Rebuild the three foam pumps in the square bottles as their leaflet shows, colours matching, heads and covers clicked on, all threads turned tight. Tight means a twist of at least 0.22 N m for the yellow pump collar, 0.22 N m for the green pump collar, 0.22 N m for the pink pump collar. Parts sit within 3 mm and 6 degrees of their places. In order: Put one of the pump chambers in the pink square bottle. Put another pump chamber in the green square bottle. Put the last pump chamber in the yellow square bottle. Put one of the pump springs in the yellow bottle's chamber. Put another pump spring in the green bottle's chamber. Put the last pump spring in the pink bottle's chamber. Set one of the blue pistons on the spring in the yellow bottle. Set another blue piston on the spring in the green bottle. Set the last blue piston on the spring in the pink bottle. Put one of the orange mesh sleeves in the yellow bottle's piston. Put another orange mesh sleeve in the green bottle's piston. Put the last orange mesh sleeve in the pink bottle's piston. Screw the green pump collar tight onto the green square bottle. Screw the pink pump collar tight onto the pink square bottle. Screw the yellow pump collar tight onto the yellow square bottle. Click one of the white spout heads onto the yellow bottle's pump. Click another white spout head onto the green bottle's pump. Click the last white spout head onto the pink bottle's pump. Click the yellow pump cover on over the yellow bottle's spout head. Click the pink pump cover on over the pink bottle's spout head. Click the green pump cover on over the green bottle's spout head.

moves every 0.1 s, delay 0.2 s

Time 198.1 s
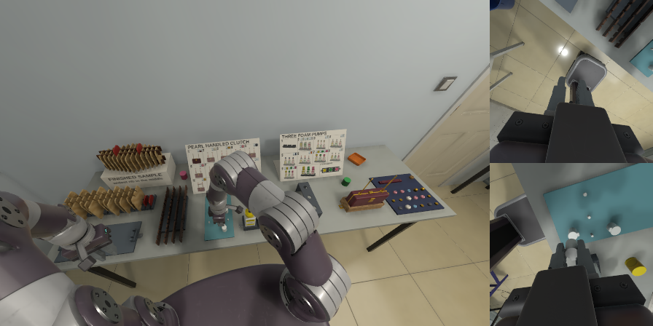C546 R473699346499600501502499600023e493582321 L389655298500600500585500552022e424545267

R536470511499544500500
R537472511499545500500
R536476511499544499500
R536479511500544499500
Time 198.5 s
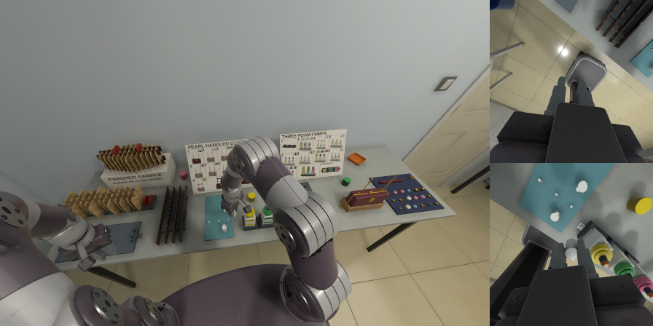C546 R489685351499600500568501573023e508567321 L389655298500600500585500552022e424545267

R534484511500542499500
R527495508500533500500
R519504506500523500500
R510505502500512499500
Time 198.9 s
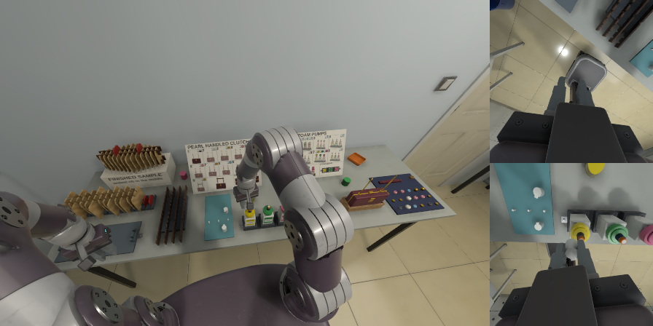C546 R502679356499600500597501524023e517563321 L389655298500600500585500552022e423545267

hold
R501499499
hold
hold
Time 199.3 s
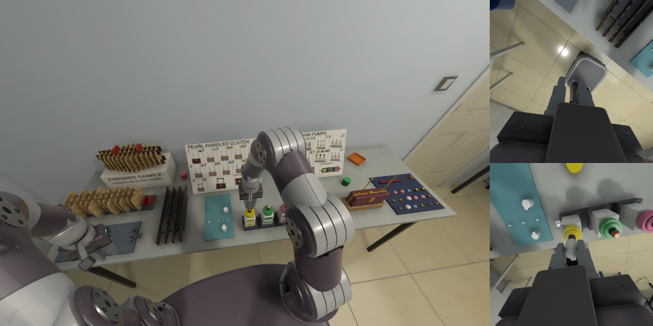C546 R505680356500600500599500513023e518563322 L389655298500600500585500552022e424545267

hold
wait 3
R502504497500501500500
R502509495
R501513496
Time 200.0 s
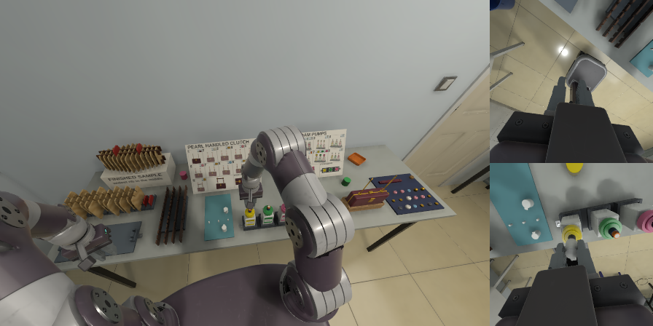C546 R505680357500600500599500513023e518563322 L389655298500600500585500552022e424545267

R501514498
R501514499
R501513499
R501513499e497508510 Le500501500
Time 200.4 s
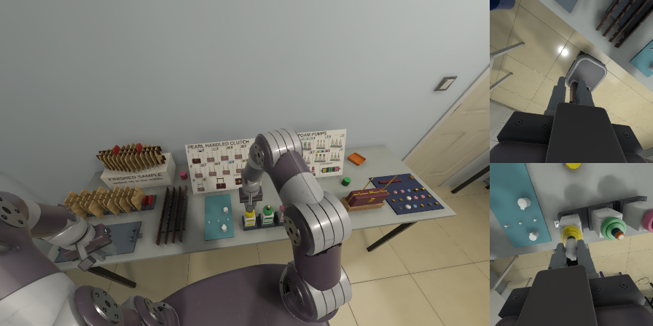C546 R505686356500600500599500513023e517568325 L389655298500600500585500552022e424545267

R501513499
R501510500
hold
R502505499
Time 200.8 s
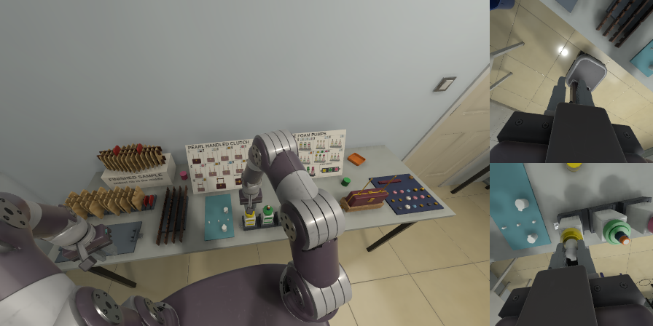C546 R505689357500600501599500513023e516570328 L389656298500600500585500552022e424546268

R502501498
R501497499
R501494499
R501493499
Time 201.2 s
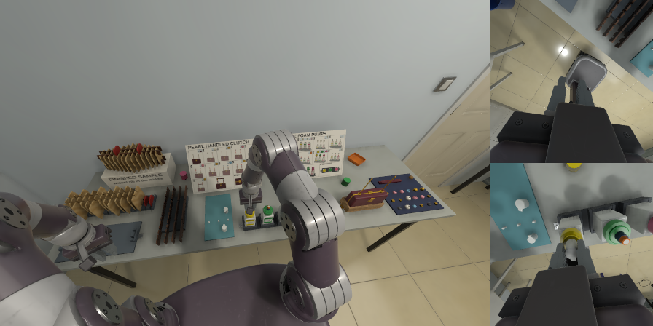C546 R505689356500600500599500513023e516569327 L389655298500600500585500552022e424546267

hold
hold
hold
R501503499
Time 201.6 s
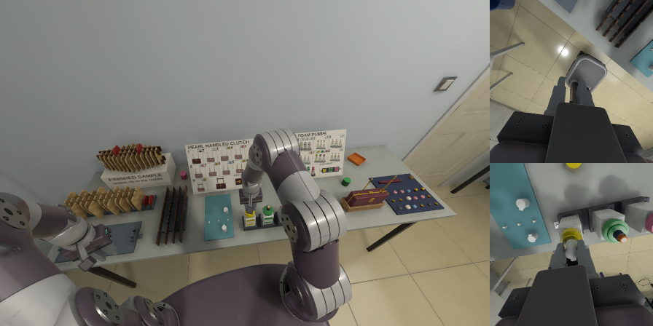C546 R505687356500600500599500513023e516568326 L389655298500600500585500552022e424546267

R501506499
hold
R500501499500500501512
hold
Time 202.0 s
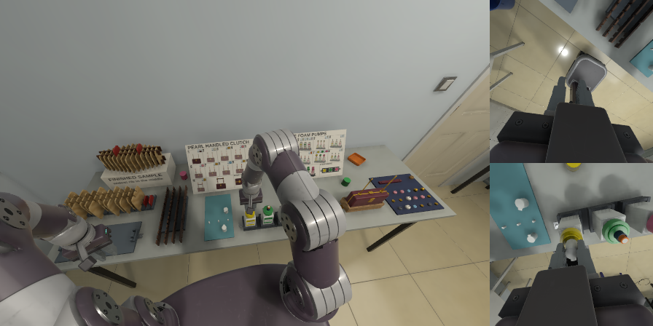C546 R505689355500600500599500513023e516569327 L389655298500600500585500552022e424546267

hold
hold
hold
hold
R501487499
